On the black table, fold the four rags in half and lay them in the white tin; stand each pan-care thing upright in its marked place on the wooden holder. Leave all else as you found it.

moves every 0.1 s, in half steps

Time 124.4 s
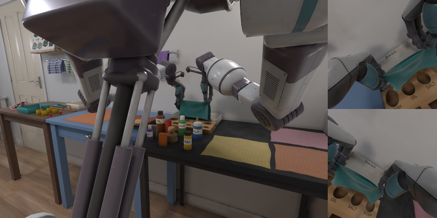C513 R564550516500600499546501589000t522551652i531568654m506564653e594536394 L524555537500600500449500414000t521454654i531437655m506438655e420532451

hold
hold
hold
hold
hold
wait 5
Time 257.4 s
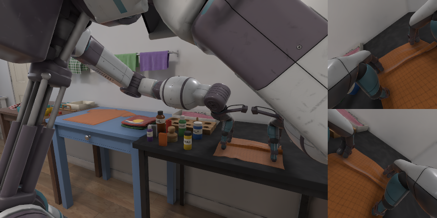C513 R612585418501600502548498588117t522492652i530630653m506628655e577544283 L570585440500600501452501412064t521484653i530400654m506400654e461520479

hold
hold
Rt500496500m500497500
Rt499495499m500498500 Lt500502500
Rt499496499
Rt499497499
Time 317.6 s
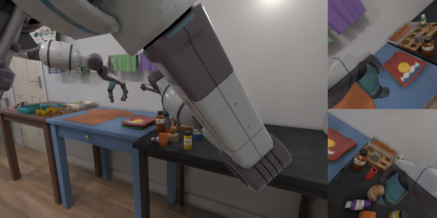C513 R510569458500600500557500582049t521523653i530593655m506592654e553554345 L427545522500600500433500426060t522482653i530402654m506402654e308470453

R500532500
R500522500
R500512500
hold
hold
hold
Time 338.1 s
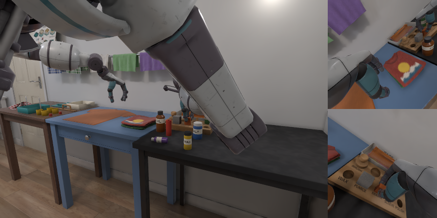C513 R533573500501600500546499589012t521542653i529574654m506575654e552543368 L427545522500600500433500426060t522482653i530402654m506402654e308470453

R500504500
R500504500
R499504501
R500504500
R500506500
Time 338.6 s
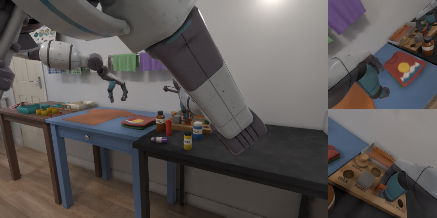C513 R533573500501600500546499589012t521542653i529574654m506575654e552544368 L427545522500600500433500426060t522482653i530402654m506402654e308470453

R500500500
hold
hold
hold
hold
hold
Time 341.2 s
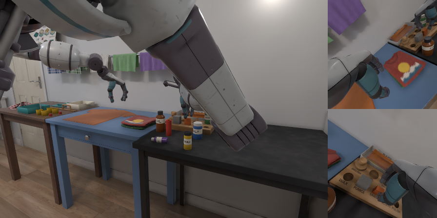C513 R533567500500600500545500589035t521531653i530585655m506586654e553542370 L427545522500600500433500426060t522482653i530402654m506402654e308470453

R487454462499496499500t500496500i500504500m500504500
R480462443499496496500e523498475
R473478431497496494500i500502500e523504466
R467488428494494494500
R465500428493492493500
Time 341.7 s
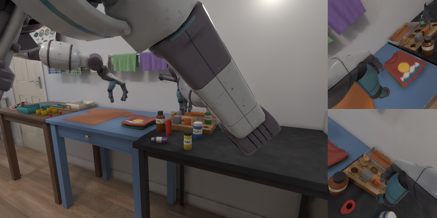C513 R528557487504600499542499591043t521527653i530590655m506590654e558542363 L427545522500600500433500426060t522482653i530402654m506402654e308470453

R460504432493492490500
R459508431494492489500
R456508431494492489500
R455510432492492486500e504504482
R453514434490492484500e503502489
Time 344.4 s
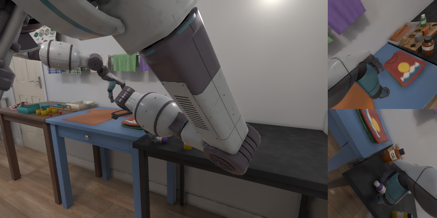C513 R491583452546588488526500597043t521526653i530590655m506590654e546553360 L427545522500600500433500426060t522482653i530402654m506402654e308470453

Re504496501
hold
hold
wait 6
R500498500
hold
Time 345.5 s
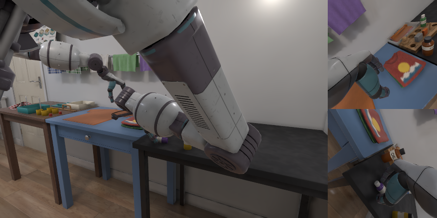C513 R491584452546588488526500597043t521526653i530590655m506590654e546553360 L427545522500600500433500426060t522482653i530402654m506402654e308470453

hold
hold
Rt500503500i500496500m500497500
Rt500505500i500495500m500495500
Ri500495500
Rt500504500i500495500m500495500
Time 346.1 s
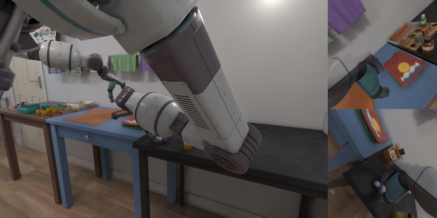C513 R491584452546588488526500597034t521531653i530585655m506585654e546553360 L427545522500600500433500426060t522482653i530402654m506402654e308470453

Rt500503500i500495500m500495500
Rt500503500i500495500m500495500
Rt500503500i500495500m500495500
Rt500503500i500494500m500495500
Rt500500501i500499500m500495500
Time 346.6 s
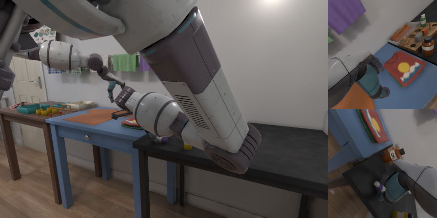C513 R491584452546588488526500597024t521534653i530578655m506577654e546553360 L427545522500600500433500426060t522482653i530402654m506402654e308470453

Rt500499500m500495500
Rt500499500m500495500
Rt500506499i500495499m500500499
Rt501514497i500491498m500499499
Rt502520495i500488496m500497498
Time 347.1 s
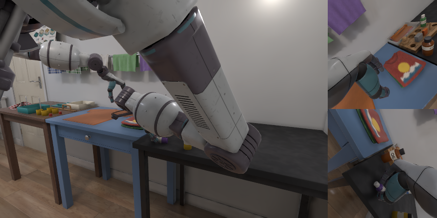C513 R491584452546588488526500597022t521534653i530577655m506575654e546553360 L427545522500600500433500426060t522482653i530402654m506402654e308470453

Rt502519495i499488496m500495498
Ri499487496
Rm500495498
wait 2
R500492500
R500482500500498503500
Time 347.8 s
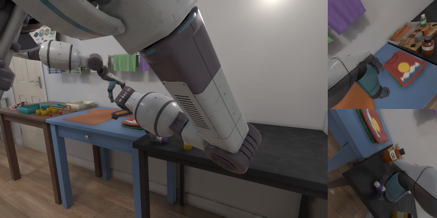C513 R491583452546588488526500597021t521535653i530577655m506575654e546553360 L427545522500600500433500426060t522482653i530402654m506402654e308470453

R500468500
R504460499501500504500
R507452496501502510500
R513448496503502514500
R521448496506502520500
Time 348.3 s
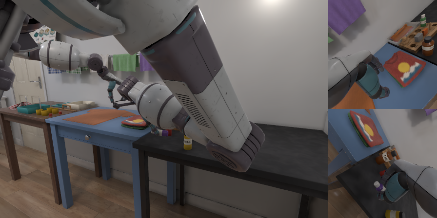C513 R492572452539591489526500597021t521535653i530577655m506575654e549551360 L427545522500600500433500426060t522482653i530402654m506402654e308470453

R528456497507502524500
R534464497507504527500
R535468499508504525500
R535474499507504524500e528496458
R535476499507504524500e527496456
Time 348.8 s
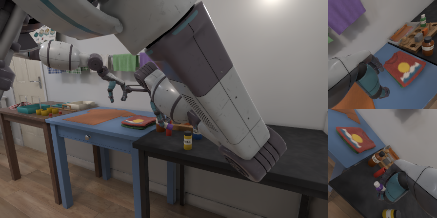C513 R500563451517598495529500596021t521535653i530577655m506575654e555551349 L427545522500600500433500426060t522482653i530402654m506402654e308470453

R538474499508506525500e523498455
R538476499508506525500e520502455
R537476500508506525500e518500456
R538476501510506524500
R542476503510508524500
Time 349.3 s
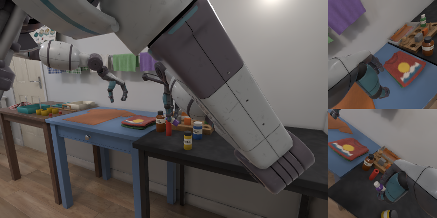C513 R508556452494600502534500594021t521535653i530577655m506575654e560551338 L427545522500600500433500426060t522482653i530402654m506402654e308470453

R542480503510508524500
R541482504510508524500
R542482506510508524500
R544484507510508524500
R545488508511510523500
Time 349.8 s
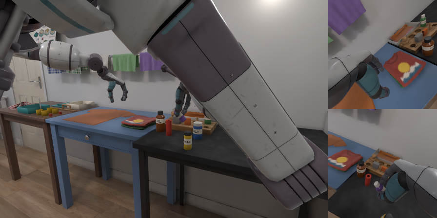C513 R519551453472595512540500591021t521535653i530577655m506575654e562551327 L427545522500600500433500426060t522482653i530402654m506402654e308470453

R544492510511510523500
R542494511511510523500
R545498514511510523500
R547498516513510521500
R548498517514510523500
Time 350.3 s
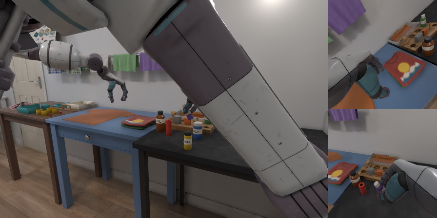C513 R530549457455586524548500587021t521535653i530577655m506575654e561553319 L427545522500600500433500426060t522482653i530402654m506402654e308470453

R547498518514510523500
R548502523513510521500
R548500525514510520500
R547500530514510520500e487510493
R545502534516512521500e486512500
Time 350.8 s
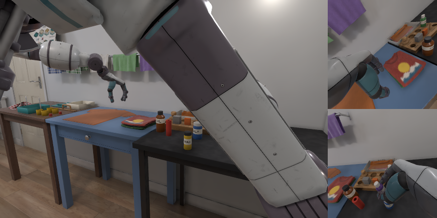C513 R543548464442572539556500583021t521535653i530577655m506575654e559556315 L427545522500600500433500426060t522482653i530402654m506402654e308470453

R544504538516512521500e480516508
R542510542516512518500
R541514547516512518500
R541524549516512518500
R541534555514510517500
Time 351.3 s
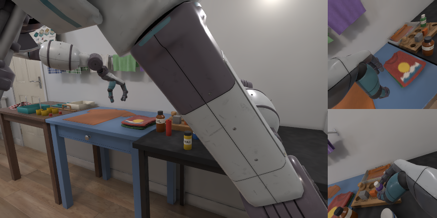C513 R554550476435555553564500577021t521535653i530577655m506575654e553560320 L427545522500600500433500426060t522482653i530402654m506402654e308470453

R537542557513508513500
R527550547507506507500
R516554530
R506550514
R500544506
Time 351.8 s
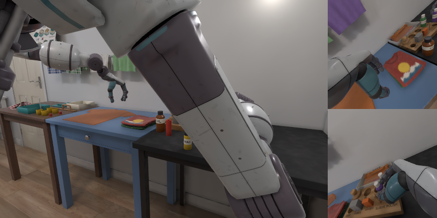C513 R560562486434547559567500575021t521535653i530577655m506575654e549562327 L427545522500600500433500426060t522482653i530402654m506402654e308470453

R499534501
R500526500
hold
hold
hold
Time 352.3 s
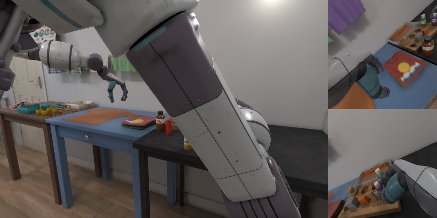C513 R560568486435547559567500574021t521535653i530577655m506575654e547563326 L427545522500600500433500426060t522482653i530402654m506402654e308470453

R500500500
hold
R503502497500500503500
R506504497
R507504496499500504500
R506504497500500506500
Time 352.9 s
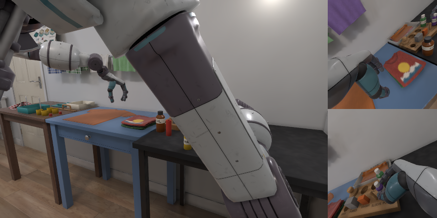C513 R561569486434546559567502574021t521535653i530577655m506575654e547563326 L427545522500600500433500426060t522482653i530402654m506402654e308470453

hold
hold
R500498500
hold
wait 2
R500502500
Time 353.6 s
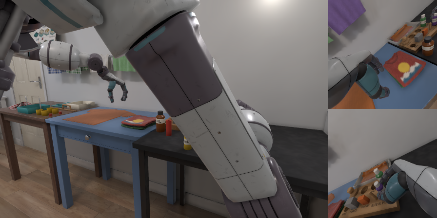C513 R562569486433545559567503574021t521535653i530577655m506575654e547563326 L427545522500600500433500426060t522482653i530402654m506402654e308470453

R500504500
R500504500
R500504500
R500504500
R499506499
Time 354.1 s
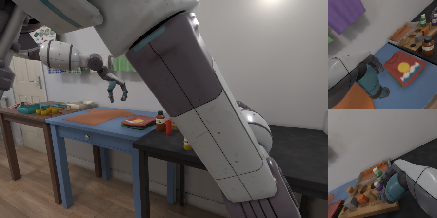C513 R562570486433545559567503574021t521535653i530577655m506575654e547563326 L427545522500600500433500426060t522482653i530402654m506402654e308470453

R500504500
R500506500
R500508500
R500510500
R500508500
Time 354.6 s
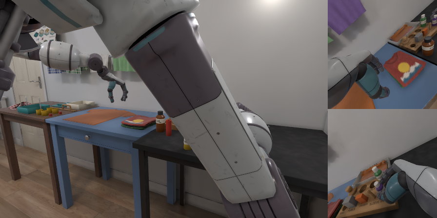C513 R562572486433545559567503574021t521535653i530577655m506575654e546563326 L427545522500600500433500426060t522482653i530402654m506402654e308470453

R500508500
R500508500
R500506500
R500506500
R500506500
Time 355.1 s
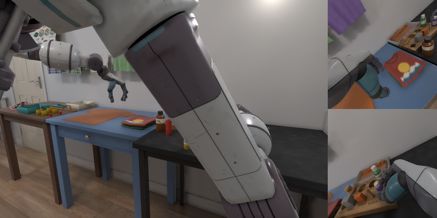C513 R562574486433545559567503574021t521535653i530577655m506575654e546564326 L427545522500600500433500426060t522482653i530402654m506402654e308470453

R500504500
R500504500
R500504500
R500504500
R500504500
R500506500
R500500500
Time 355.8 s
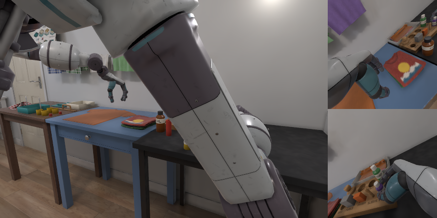C513 R562575486433545559567503574020t521535653i530577655m506575654e546564326 L427545522500600500433500426060t522482653i530402654m506402654e308470453

hold
hold
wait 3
Rt501514497i500490497m500497499
Rt500505499i500496499m500499500
Rt500499500i500501500m500501500
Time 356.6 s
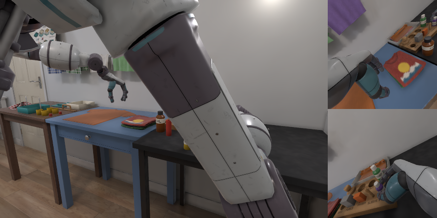C513 R562575486433545559567503574021t521534653i530577655m505575654e546564326 L427545522500600500433500426060t522482653i530402654m506402654e308470453

hold
Ri500501500m500501500
Rt500499500i500501500m500501500
Rt500497500i500503500m500503500
Rt500493500i500508500m500509500
Rt500493500i500509500m500511501
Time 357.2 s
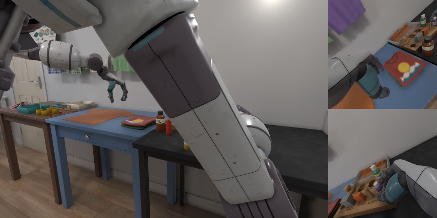C513 R562575486433545559567503574031t521530653i530582655m505580654e546564326 L427545522500600500433500426060t522482653i530402654m506402654e308470453

Rt500496500
Rt501500500i500502500m500504500
hold
hold
Rt500501500
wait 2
R504494496
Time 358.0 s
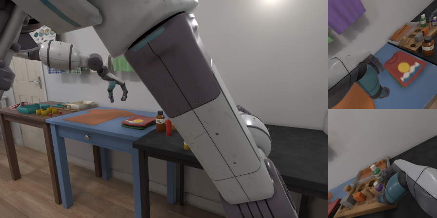C513 R562575486433545559567503574040t522528653i530588655m505588654e546564326 L427545522500600500433500426060t522482653i530402654m506402654e308470453

R510488490
R517480486
R523476480
R528468475499498499500
R528464469497498497500i500501500m500501500
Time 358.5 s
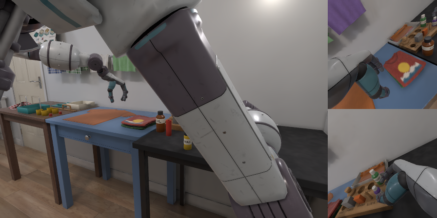C513 R567568480433546558567503574040t522528653i530588655m505588654e549562322 L427545522500600500433500426060t522482653i530402654m506402654e308470453

R525462463493496493500
R521466462487494487500t500499500
R514470466484492482500i500501500m500501500
R507476473486490480500
R504482476486490480500t500498500i500502500m500502500
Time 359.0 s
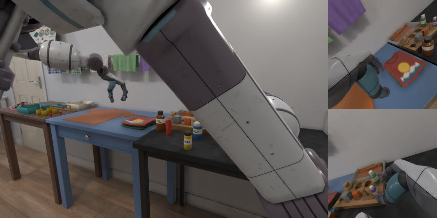C513 R571561472437559550563502578042t521527653i530589655m505590654e559555317 L427545522500600500433500426060t522482653i530402654m506402654e308470453

R500484477486490480500
R497484477486490480500
R493484476487488482500
R487488473487488482500
R482488473486488480500
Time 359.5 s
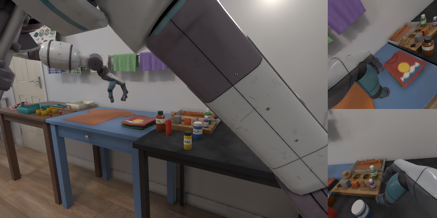C513 R569558464446576535555501583045t521525653i530591655m505591654e567548314 L427545522500600500433500426060t522482653i530402654m506402654e308470453

R477486472487488479500
R473486470489488480500
R470490467489490480500
R469490466489488480500
R465490465489488480500
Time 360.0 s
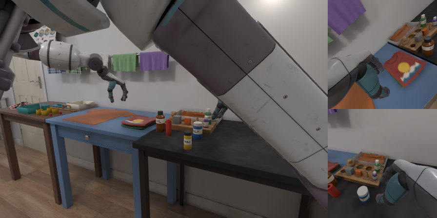C513 R562556455459588521546500589045t521525653i530591655m505591654e572543311 L427545522500600500433500426060t522482653i530402654m506402654e308470453

R462490465490488479500
R456492465490488479500
R456494465490486479500
R455496463490486479500
R449500463490486479500
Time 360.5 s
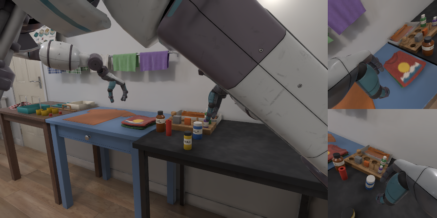C513 R551554445476596510536499593045t521525653i530591655m505591654e575539308 L427545522500600500433500426060t522482653i530402654m506402654e308470453

R441504463490488479500
R431508465492488480500
R426510466492486480500
R425516470493486482500
R426522472493488482500
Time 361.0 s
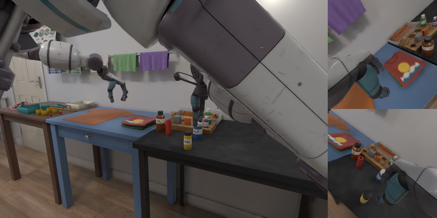C513 R533558436493600502525500597045t521525653i530591655m505591654e574540309 L427545522500600500433500426060t522482653i530402654m506402654e308470453

R429530475494490483500
R453542484497492489500
R479554493
R496552499
R500544500e494504486
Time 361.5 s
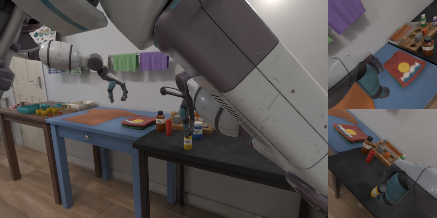C513 R525568433500600500521500598045t521525653i530591655m505591654e569546308 L427545522500600500433500426060t522482653i530402654m506402654e308470453

R500532500
R500522500
R500512500
hold
hold
R499502499
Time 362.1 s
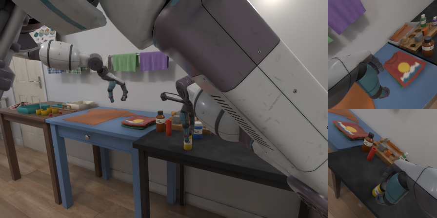C513 R525573433500600500521500598045t521525653i530591655m505591654e569546307 L427545522500600500433500426060t522482653i530402654m506402654e308470453

R496502499t500503500i500497500m500498500
R496502499t500506500i500493500m500495500
hold
Rt500505500i500493500m500495500
Rt500504500i500493500m500495500
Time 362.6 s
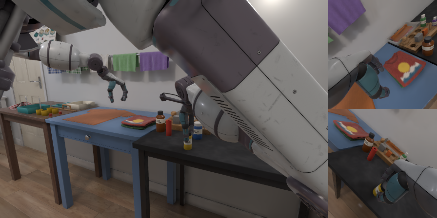C513 R525574433500600500521500598032t522532653i530583655m505585654e569546306 L427545522500600500433500426060t522482653i530402654m506402654e308470453

Rt500504500i500493500m500495500
Rt500504500i500493499m500495500
Rt499500500i500498499m500495500
Rt500499500m500495500
Rm500495500
